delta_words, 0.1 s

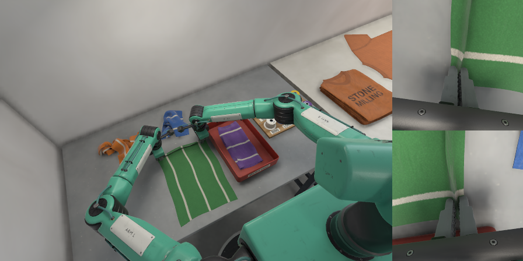R -57 943 624, 0 100 1, -44 -1 90, 7. L -264 943 532, 0 100 0, 42 0 -91, 2. Base. Camera 957, -7 80 59, 100 9 0

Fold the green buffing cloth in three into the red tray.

R down 2 tipaway 0 close 7 L left 1 down 2 tipaway 0 close 2 B500500500
